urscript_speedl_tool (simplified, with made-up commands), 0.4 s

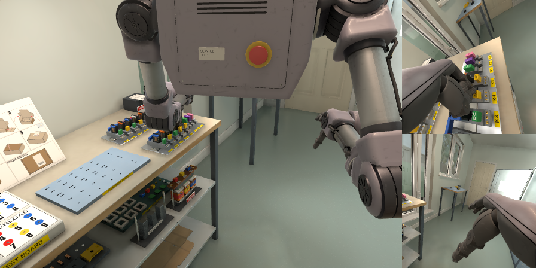R 380 444 904, -27 81 53, 37 -42 83, 96, tips 15 -12 123, 26 105 124, 5 106 125, -16 106 122, -40 102 103. L -122 582 1311, 0 100 0, -2 0 -100, 0, tips 21 -44 80, 20 -47 124, 5 -43 75, -11 -40 66, -27 -38 60. Base. Camera 655, -1 44 90, 100 3 0

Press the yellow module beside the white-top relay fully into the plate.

right: speedl(in_tool([0.000, 0.000, 0.000, 0.00, 0.00, 0.00]), a=5)
right: rq_move(0)
right: set_thumb([0.000, 0.000, 0.000])
right: set_index([0.000, 0.000, 0.000])
right: set_middle([0.000, 0.000, 0.000])
right: set_ring([0.000, 0.000, 0.000])
right: set_little([0.000, 0.000, 0.000])
left: speedl(in_tool([0.000, 0.010, 0.032, 0.00, 0.00, 0.00]), a=5)
left: rq_move(255)
left: set_thumb([0.000, 0.000, 0.000])
left: set_index([-0.001, -0.007, 0.002])
left: set_middle([0.000, 0.000, 0.000])
left: set_ring([0.000, 0.000, 0.000])
left: set_little([0.000, 0.000, 0.000])
set_base([0.000, 0.000, 0.000])
